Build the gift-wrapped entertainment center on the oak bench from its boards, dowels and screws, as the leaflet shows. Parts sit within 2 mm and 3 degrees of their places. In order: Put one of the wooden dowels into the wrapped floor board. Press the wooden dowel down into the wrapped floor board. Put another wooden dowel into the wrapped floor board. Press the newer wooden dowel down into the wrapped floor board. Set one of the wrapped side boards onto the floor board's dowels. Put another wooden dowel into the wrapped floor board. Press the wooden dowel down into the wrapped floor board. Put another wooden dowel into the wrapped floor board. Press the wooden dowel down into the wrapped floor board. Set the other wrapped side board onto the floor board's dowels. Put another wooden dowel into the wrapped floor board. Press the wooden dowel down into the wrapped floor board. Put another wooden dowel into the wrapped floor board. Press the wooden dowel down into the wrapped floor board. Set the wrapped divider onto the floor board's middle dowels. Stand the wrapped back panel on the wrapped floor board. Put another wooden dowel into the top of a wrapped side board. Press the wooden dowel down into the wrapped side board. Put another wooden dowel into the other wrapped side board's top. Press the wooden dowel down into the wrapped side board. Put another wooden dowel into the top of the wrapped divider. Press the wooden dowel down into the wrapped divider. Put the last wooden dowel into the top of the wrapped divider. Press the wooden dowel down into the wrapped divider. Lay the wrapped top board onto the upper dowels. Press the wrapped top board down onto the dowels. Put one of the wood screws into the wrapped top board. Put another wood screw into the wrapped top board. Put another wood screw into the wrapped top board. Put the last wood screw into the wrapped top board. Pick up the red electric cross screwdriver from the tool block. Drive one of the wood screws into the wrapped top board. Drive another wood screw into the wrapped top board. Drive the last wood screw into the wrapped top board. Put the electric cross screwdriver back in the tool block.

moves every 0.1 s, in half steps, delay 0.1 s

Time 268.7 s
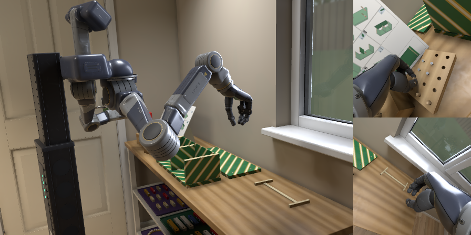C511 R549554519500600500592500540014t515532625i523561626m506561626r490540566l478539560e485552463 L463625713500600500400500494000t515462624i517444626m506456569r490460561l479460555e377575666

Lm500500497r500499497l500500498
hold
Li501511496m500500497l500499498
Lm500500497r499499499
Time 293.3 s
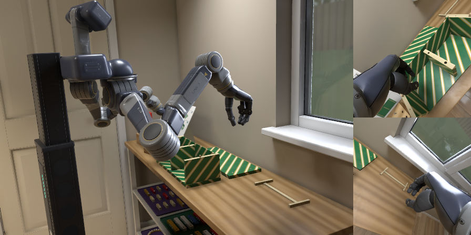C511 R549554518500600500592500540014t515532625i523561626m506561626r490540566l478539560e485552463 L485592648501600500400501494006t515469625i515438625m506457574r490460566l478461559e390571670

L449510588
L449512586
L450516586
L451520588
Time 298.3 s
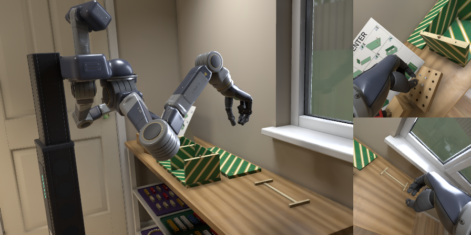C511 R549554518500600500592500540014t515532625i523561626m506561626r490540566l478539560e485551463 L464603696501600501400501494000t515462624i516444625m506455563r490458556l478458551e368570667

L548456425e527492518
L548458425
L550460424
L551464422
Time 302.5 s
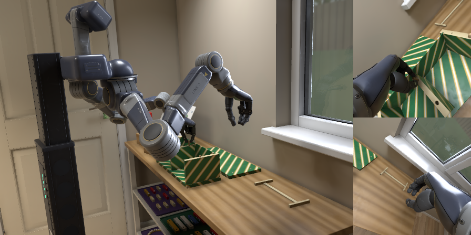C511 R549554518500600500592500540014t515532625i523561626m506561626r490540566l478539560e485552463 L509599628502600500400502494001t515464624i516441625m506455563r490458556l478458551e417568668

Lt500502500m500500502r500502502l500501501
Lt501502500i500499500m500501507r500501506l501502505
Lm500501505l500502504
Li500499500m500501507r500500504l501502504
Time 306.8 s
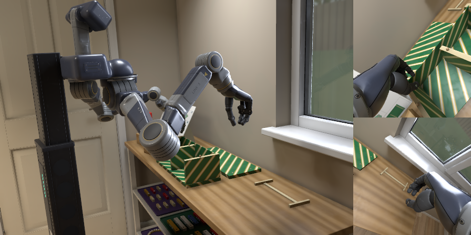C511 R549554518500600500592500540014t515532625i523561626m506561626r490540566l478539560e485552463 L495594662500600501400500495007t515469625i516438626m507457574r490460566l479461559e395565675

L449512586
L447516587e452500495
L446520585e458498496
L448524582e464500494
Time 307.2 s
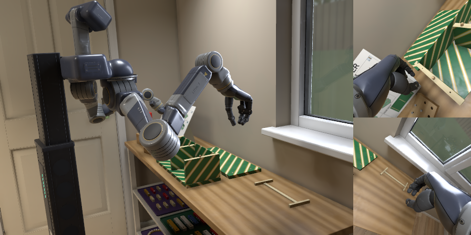C511 R549554518500600500592500540014t515532625i523561626m506561626r490540566l478539560e485552463 L484597681500600501400500495007t515469625i516438626m507457574r490460566l479461559e383566674

L447528580e471502492
L447532578e475504491
L446538577e482506492
L446544575e488506493
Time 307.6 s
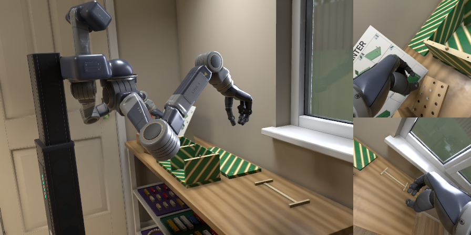C511 R549554519500600500592500540014t515532625i523561626m506561626r490540566l478539560e485552463 L473603700500600501400500495007t515469625i516438626m507457574r490460566l479461559e376566672

L447550570500498500500e492506494
L448558566
L455556554
L476538528500500500500
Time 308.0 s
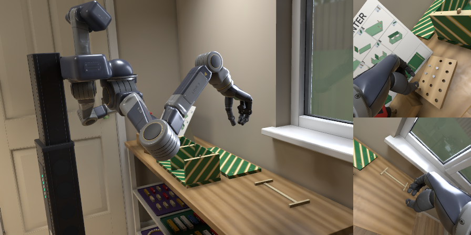C511 R549554519500600500592500540014t515532625i523561626m506561626r490540566l478539560e485552463 L461615715500600500400500494007t515469625i516438626m507457574r490460566l479461559e373568670

L493520506
L500508498
hold
hold
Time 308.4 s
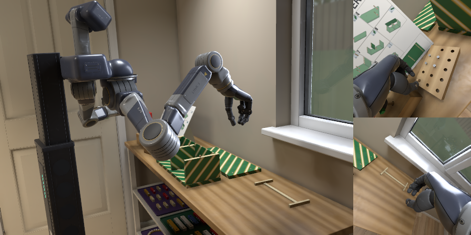C511 R549554519500600500592500540014t515532625i523561626m506561626r490540566l478539560e485552463 L458620719500600500400500494007t515469625i516438626m507457574r490460566l479461559e374569670

hold
hold
L497512497
L497524495
L497524497
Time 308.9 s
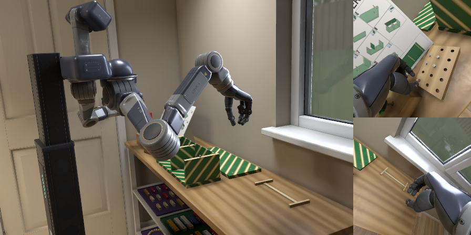C511 R549554519500600500592500540014t515532625i523561626m506561626r490540566l478539560e485552463 L458621719500600500400500494007t515469625i516438626m507457574r490460566l479461559e374570669

L498516499
L498508499
hold
hold
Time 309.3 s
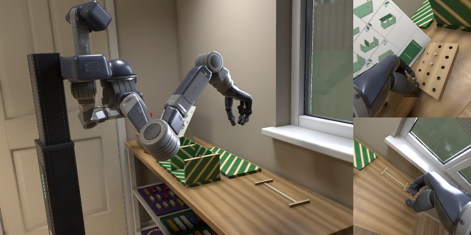C511 R549554519500600500592500540014t515532625i523561626m506561626r490540566l478539560e485552463 L458625719500600500400500494007t515469625i515438626m507457574r490460566l479461559e375571668

Lt500494500i501506500
hold
Lt500494500i501506500
Lt500494500i501507500
Lt500494500i501507500
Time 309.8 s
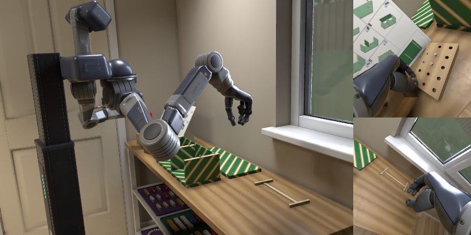C511 R549554518500600500592500540014t515532625i523561626m506561626r490540566l478539560e485552463 L458625719500600500400500494000t515464625i516442626m507457574r490460566l479461559e375571668

Lt500497498i500504498
Lt501493497i501508497m500500498r500500499l500500499
Lt501488495i501512495m500500497r500500497l500500497
Li502512495m500500497
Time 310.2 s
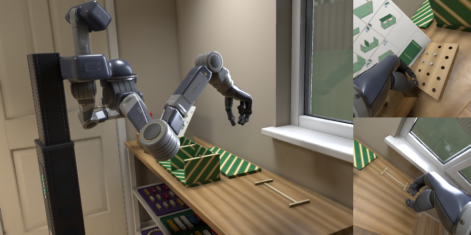C511 R549554518500600500592500540014t515532625i523561626m506561626r490540566l478539560e485552463 L458625718500600500400500494000t515462625i516444626m507457574r490460566l479461559e375571668

Li502513495m500500497r500500497
L498500500m500500497r500500497l501499498
Li502512496m500500497l501499498
Lm500500497r500500497l501499498
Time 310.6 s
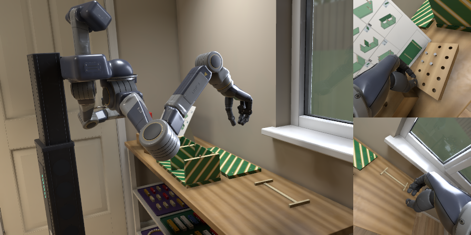C511 R549554518500600500592500540014t515532625i523561626m506561626r490540566l478539560e485552463 L458625718500600500400500494000t515461624i516445626m507457570r490460562l479460556e375572668

L498496500t502490497i502511496m500500497l500500498
L498488500t502488496i502512495m500500497r500499497l500500498
L498478500t501492498i501509497m500500497l500500498
L498466499t501495498i501505498m500499498l500499499
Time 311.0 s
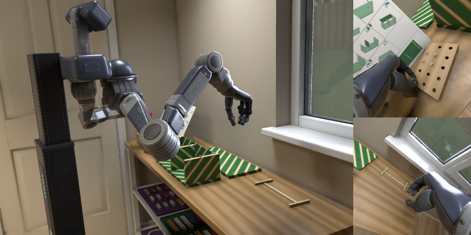C511 R549554519500600500592500540014t515532625i523561626m506561626r490540566l478539560e485552463 L458624719500600500400500494000t515462624i516445626m507457566r490460559l479460553e375571668

L506452484i500501500m500499500r500499500e488484509
L520440454t500497499i500503499r500499501l500500501e485484506
L529436431t500495499e488492501
L533440422t500500501i500501501m499501509r500501508l501502507e492496500
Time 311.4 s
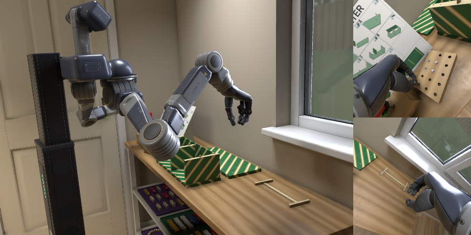C511 R549554519500600500592500540014t515532625i523561626m506561626r490540566l478539560e485552463 L460615714500600500400500494000t515459623i517448625m507456565r490458558l478459552e372569669

L532448418t500498501i500502501e497498503
L530452419t500498499i500503499e503498503
L530456417t501491497i501509497m500499500r499500500l500500499e507496504
L529460421i501507498m501500497r500500497
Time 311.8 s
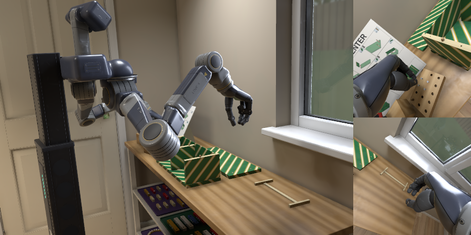C511 R549554518500600500592500540014t515532625i523561626m506561626r490540566l478539560e485552463 L467603697500600501400500494000t515460625i516448626m506457573r490459565l479461559e371568670

L515476451t501495499i501505499r500500497l500500497
Lt501495499m500500497r500500497l500500498
Lm500500497l500499498
L498500500500500500500r500499498
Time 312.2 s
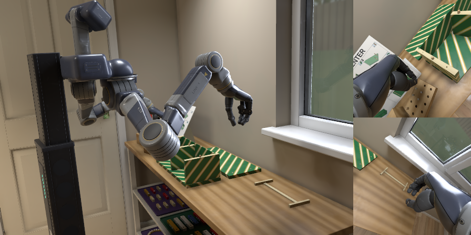C511 R549554518500600500592500540014t515532625i523561626m506561626r490540566l478539560e485552463 L471597686500600501400500494000t515460625i517449626m507456570r490460562l479461556e372568670

L497500505t501495498m500500499
L486512536t500499499i500500499m500500501r500500501l501500501
L474524572500498498500t500505499i499493500m500500504r500501503l500500502
L469532585t500509499i498488500m500500506r500502504
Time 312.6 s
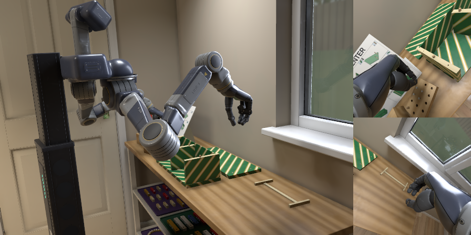C511 R549554518500600500592500540014t515532625i523561626m506561626r490540566l478539560e485552463 L470599689500600501400500494000t515460624i517449626m506456568r490459561l479460555e372568670

L467536584i499489500r500501503l500500502
L466540580t500506500r500500502e501494504
L467546576500500500500t500502501l500500502e505494505
L468560565r500499501e511502502
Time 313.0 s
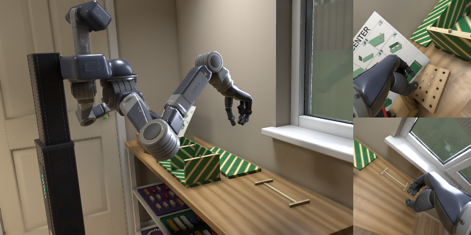C511 R549554519500600500592500540014t515532625i523561626m506561626r490540566l478539560e485552463 L464607708501600500400501493007t515469624i516438626m506456574r490460565l478460558e371568670

L473566552l500501501
L484550528
L494526508
L498508499
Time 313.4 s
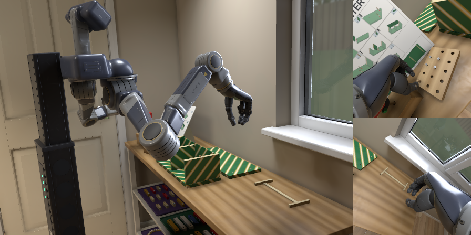C511 R549554519500600500592500540014t515532625i523561626m506561626r490540566l478539560e484552463 L458619719501600499400501493008t515469625i516437626m506456574r490460566l478461559e374569670

hold
hold
L500500500500502500500
hold
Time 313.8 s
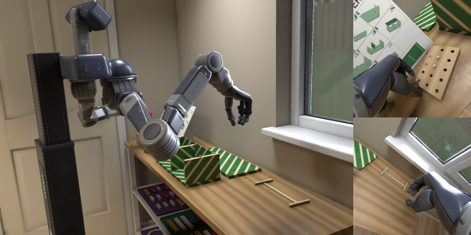C511 R549554518500600500592500540014t515532625i523561626m506561626r490540566l478539560e484552463 L458621719500600500400500493008t515469625i516437626m506456574r490460566l478461559e374569669

hold
L498510499
L495522497500498502500
L497522497
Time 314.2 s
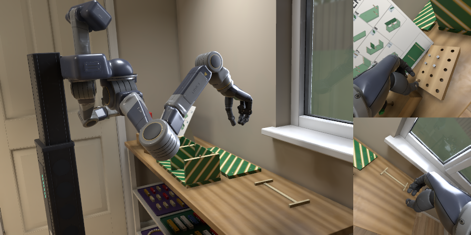C511 R549554519500600500592500540014t515532625i523561626m506561626r490540566l478539560e484551463 L458622719500600500400500494008t515469625i516437626m506456574r490460566l478461559e375570669

L500514498
hold
L498502499
hold
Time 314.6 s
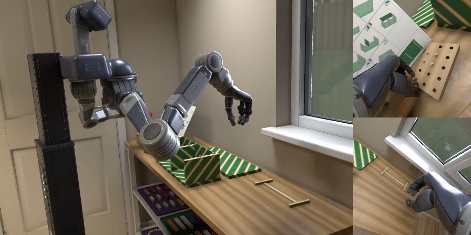C511 R549554519500600500592500540014t515532625i523561626m506561626r490540566l478539560e484551463 L458625719499600500400499493008t515469625i516437626m506456574r490460566l478461559e375571668

Li499500500
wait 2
L498500500t501494500i501506500
hold
Lt500494500i501506500
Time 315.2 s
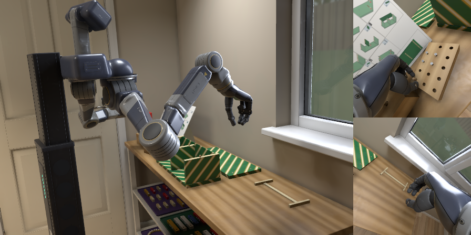C511 R549554518500600500592500540014t515532625i523561626m506561626r490540566l478539560e484552463 L458625719500600500400500493004t515467625i515439626m506456574r490460566l478461559e375571668

Lt500495500i501507500
Lt500495500i501507500
Lt500497499i500505498
Lt500493497i501508496m500500498r500500499l501500499
